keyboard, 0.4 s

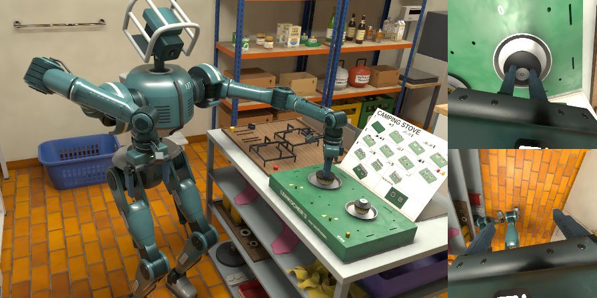R -191 626 982, 0 100 0, -72 0 -69, 110. L 416 730 1290, 0 100 0, 18 0 98, 24. Base. Camera 1662, 2 45 89, 100 -4 0

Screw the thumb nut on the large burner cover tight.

L> a1 s1 e7 x24
